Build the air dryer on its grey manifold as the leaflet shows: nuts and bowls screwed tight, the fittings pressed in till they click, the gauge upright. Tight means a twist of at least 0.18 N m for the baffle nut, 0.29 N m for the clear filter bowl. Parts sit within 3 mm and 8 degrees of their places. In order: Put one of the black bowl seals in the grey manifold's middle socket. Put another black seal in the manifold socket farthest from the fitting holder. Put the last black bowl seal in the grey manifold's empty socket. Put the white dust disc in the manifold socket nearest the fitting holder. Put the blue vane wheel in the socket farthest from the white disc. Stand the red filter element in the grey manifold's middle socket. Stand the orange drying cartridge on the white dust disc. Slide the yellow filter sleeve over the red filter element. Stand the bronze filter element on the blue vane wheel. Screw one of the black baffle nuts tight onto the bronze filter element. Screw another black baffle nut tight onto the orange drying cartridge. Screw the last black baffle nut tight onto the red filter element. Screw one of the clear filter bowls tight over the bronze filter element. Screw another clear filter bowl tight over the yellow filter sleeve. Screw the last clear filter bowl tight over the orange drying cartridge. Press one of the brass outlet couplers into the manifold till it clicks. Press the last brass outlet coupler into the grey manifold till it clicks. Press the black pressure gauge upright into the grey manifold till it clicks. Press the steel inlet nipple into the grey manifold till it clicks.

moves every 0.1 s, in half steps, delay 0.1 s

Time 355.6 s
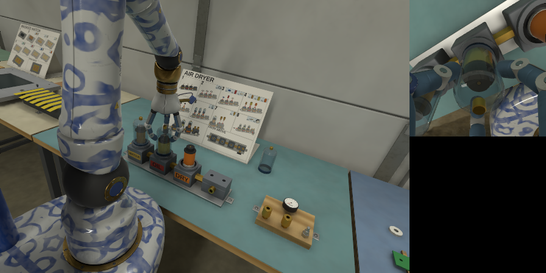C528 R475586414500600500502500400044t500471646i527515646m473515646e458482345

R500498500500500500500t500513495i480491492m518491492
Rt500505499i493497498m506497498
Rt500499500i501500500m499500500
Rt500499500i501501500m499500500
Rt500498500i501501500m499501500
Rt500498500i501501500m499501500
Rt500494500i504503500m495503500
Rt500493500i505503500m495503500
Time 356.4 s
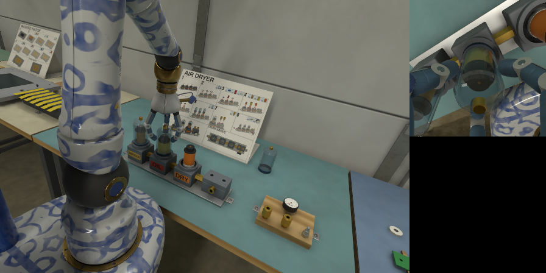C528 R475586414500600500502500400050t500468646i529517647m471517646e458482345

Rm496502500
hold
R500498500500492500500
R500498500500456500500t500499500
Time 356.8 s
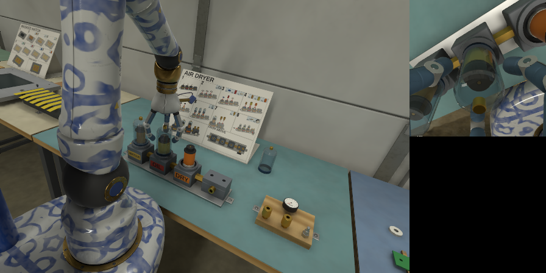C528 R475586414500600500503500400061t500462646i534519647m466519646e458482345

R501500498500416500500
R501500498500398500500
R500500500500394500500
R500500500500394500500
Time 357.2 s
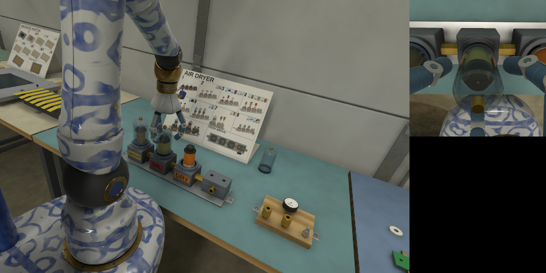C528 R475586414500600500562500421062t500461646i534519647m466519646e458482345

R500500500500392500500
R501500498500392500500
R501500498500394500500
R500500500500394500500
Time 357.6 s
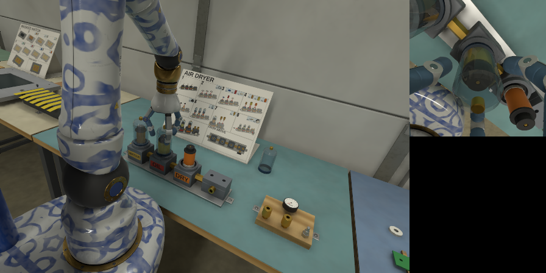C528 R475586414500600500600500492062t500461646i534519647m466519646e458482345

R500498500500394500500
R502498501500394500500
R502500501500394500500
R500500500500394500500
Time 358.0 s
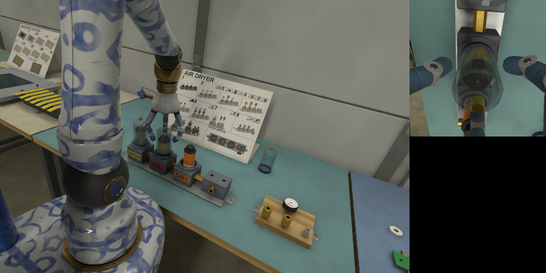C528 R475586414500600500574500567062t500461646i534519647m466519646e458482345

R500500500500394500500
R500500500500394500500
R500500500500392500500
R500500500500394500500
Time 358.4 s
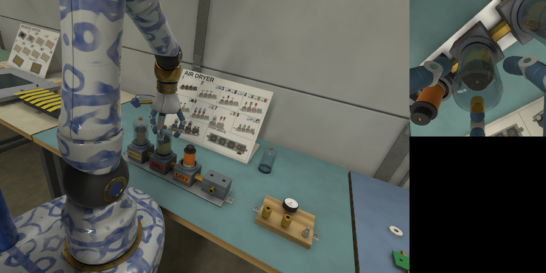C528 R475586414500600500501500600062t500461646i534519647m466519646e458482345

R500500500500396500500
R500500500500396500500
R500498500500394500500
R500498500500394500500
